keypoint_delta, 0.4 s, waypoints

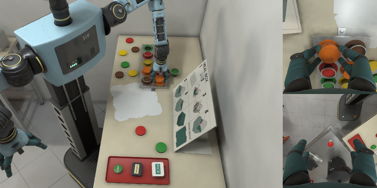R -392 761 366, 0 100 0, 66 0 75, 112, tips 19 -66 131, 19 66 131, -19 66 131, -19 -66 131. L 113 1080 1040, 0 100 0, -100 0 4, 41, tips 19 28 131, 19 -29 131, -19 -31 131, -19 30 131. Base. Camera 1134, 0 76 64, 100 0 0

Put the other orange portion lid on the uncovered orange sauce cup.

R500500500 L512507500476501501524501499t500513500i500488500m500488500r500512500 B500500500
